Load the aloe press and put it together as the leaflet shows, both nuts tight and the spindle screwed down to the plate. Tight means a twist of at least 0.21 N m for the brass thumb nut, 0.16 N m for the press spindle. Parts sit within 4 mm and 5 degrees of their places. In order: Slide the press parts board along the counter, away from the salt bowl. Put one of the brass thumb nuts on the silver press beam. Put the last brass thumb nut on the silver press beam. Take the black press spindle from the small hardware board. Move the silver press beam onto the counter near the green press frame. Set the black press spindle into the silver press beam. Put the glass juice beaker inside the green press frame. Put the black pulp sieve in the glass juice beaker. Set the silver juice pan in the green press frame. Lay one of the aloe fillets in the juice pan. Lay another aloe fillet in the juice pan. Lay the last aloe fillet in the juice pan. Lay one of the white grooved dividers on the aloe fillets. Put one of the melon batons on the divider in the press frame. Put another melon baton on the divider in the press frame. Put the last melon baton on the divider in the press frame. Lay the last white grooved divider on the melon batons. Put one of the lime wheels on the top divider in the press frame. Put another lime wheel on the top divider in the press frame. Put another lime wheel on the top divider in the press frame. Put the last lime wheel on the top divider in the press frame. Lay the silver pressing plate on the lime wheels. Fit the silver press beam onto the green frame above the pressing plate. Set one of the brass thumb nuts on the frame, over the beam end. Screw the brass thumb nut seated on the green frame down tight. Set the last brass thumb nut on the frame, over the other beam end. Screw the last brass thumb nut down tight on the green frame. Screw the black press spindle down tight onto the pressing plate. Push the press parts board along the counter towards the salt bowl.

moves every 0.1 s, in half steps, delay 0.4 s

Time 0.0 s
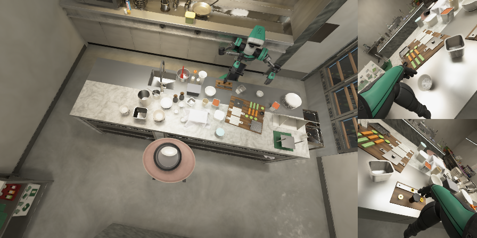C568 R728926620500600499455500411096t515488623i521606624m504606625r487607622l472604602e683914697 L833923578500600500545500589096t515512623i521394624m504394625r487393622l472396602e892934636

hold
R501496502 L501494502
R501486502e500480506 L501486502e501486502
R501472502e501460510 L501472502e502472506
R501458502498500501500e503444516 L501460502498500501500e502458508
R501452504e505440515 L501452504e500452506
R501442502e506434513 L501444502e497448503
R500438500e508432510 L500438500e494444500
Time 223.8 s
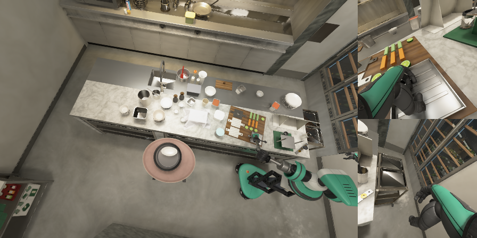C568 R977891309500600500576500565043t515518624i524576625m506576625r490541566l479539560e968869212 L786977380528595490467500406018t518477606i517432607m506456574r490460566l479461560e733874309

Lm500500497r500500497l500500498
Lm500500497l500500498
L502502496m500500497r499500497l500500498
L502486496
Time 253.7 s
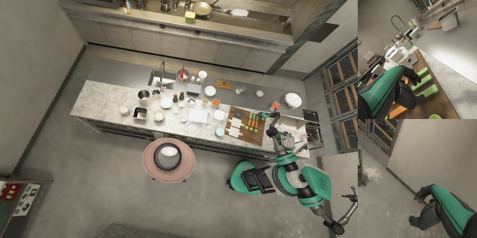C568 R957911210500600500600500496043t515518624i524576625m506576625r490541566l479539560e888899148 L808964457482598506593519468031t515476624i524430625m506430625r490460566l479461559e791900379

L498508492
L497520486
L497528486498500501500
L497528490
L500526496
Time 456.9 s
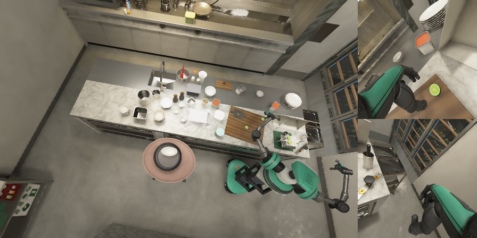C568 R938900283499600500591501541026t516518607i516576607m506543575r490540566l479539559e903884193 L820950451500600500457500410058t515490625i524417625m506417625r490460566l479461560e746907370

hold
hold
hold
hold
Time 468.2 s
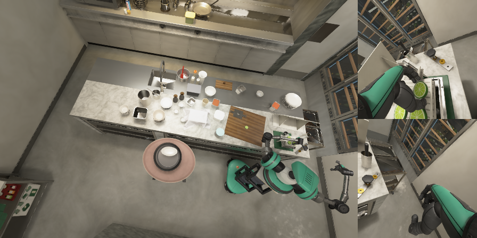C568 R938900280500600500592500540026t516518607i516576607m506543575r490540566l479539559e902884192 L885938356500600499406499465051t515487624i524421625m506420626r490459563l478461557e782912366

L500468500l500499501e504480504
L500442500e510468507
L500416500
L492404511500496500500t500503500i500496500m500496500
L478400529500492500500
L457426553500484500500
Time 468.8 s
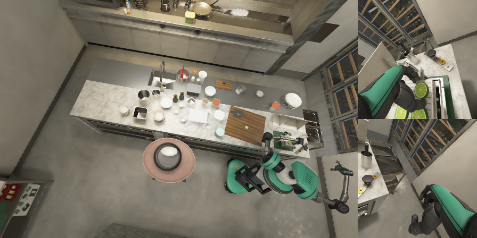C568 R938900281500600500592500540026t516518607i516576607m506543575r490540566l479539559e902884192 L885935356500600499406499465051t515487624i524421625m506420626r490460566l479461559e782911366

L439458577500476500500
L426486590500472500500
L418500590499474501500e425500519
L413504583499476501500e420498517
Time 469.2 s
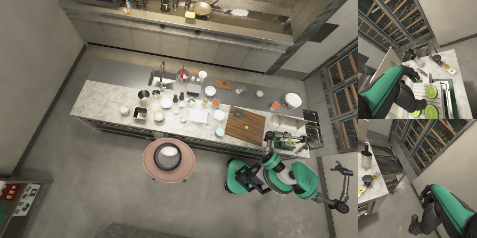C568 R938900280500600500592500540026t516518607i516576607m506543575r490540566l479539559e902884192 L883918358500600499407500463056t515489624i524418625m506417626r490460566l479461560e784903368

L412504579501476501500e415498512
L409506576501476501500
L406506573501476501500
L403512571499476501500
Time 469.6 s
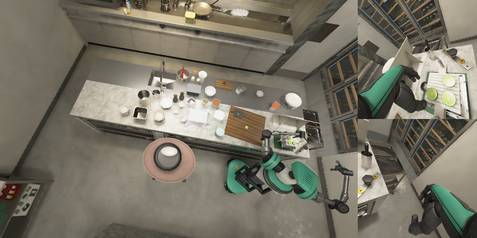C568 R938900281500600500592500540026t516518607i516576607m506543575r490540566l479539559e902884192 L869912374500600499415500448058t515489624i524417625m506417626r490460566l479461560e772901372

L403516568500476500500
L402522564500478500500
L400528557501478501500
L397536551499480501500
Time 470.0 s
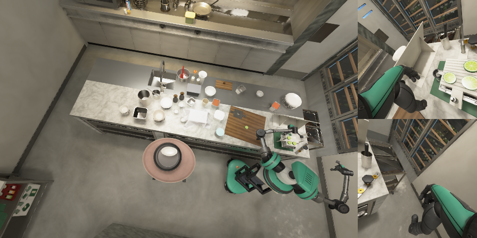C568 R938900280500600500592500540026t516518607i516576607m506543575r490540566l479539559e902884192 L854913388500600500423500436058t515489624i524417625m506417626r490460566l479461560e755901373

L397542545499480501500
L397546540500480500500
L397550534501480501500
L397552531500480500500
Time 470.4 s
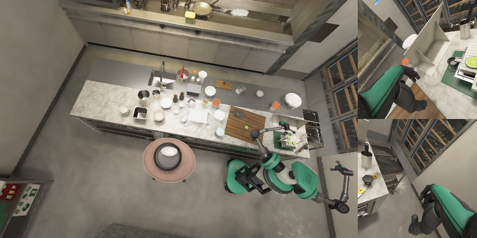C568 R938900281500600500592500540026t516518607i516576607m506543575r490540566l479539559e902884192 L831918403500600500436500423058t515489624i524417625m506417626r490460566l479461560e737901371

L397552531500482500500
L397552528500482500500
L397554525500480500500
L396556518500480500500e457450452
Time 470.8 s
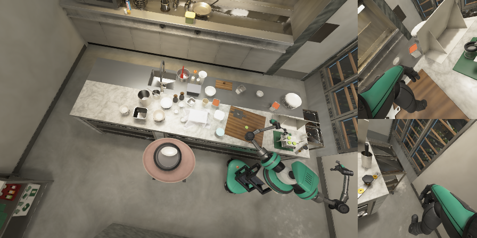C568 R938900281500600500592500540026t516518607i516576607m506543575r490540566l479539559e902884192 L811927411500600500448500415058t515489624i524417625m506417626r490460566l479461560e719896363

L397556511499480501500
L397556506500478500500
L394560500501478501500
L408562497501482501500
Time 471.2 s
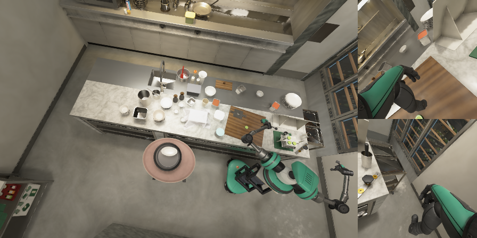C568 R938900280500600500592500540026t516518607i516576607m506543575r490540566l479539559e902884192 L790938417500600500460500409058t515489624i524417625m506417626r490460566l479461560e705884353

L432570498499486501500
L462570499
L483560500500496500500
L497538500
